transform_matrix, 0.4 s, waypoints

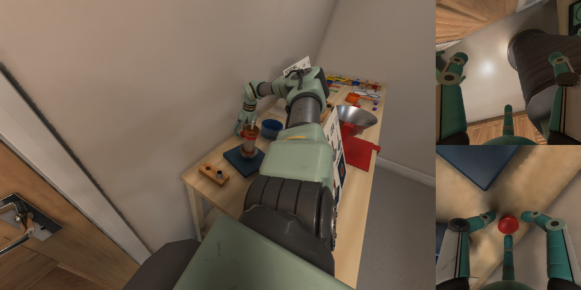R 315 -745 24, 8 -4 -100, 98 -19 8, 52, tips 0 -34 147, 29 17 146, -29 17 147. L 282 136 222, 0 0 -100, 0 -100 0, 142, tips 0 82 147, 71 -41 147, -71 -41 147. Base. Head -59 41. Camera 68 -75 550, 39 -64 -66, -85 -52 0
right matrix: 0.197 0.978 0.076 0.315 0.980 -0.194 -0.038 -0.745 -0.023 0.082 -0.996 0.024; gripper: 0.052; thumb: 0.000 -0.034 0.147; index: 0.029 0.017 0.146; middle: -0.029 0.017 0.147
left matrix: 1.000 0.000 -0.002 0.282 0.000 -1.000 0.002 0.136 -0.002 -0.002 -1.000 0.222; gripper: 0.142; thumb: 0.000 0.082 0.147; index: 0.071 -0.041 0.147; middle: -0.071 -0.041 0.147
base: 0.000 0.000 0.000
head: -1.022 0.715

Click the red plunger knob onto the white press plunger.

right matrix: 0.196 0.978 0.077 0.315 0.980 -0.194 -0.038 -0.745 -0.022 0.083 -0.996 0.023; gripper: 0.043; thumb: 0.000 -0.029 0.147; index: 0.026 0.015 0.146; middle: -0.025 0.015 0.147
left matrix: 1.000 0.000 -0.001 0.282 0.000 -1.000 0.002 0.136 -0.001 -0.002 -1.000 0.222
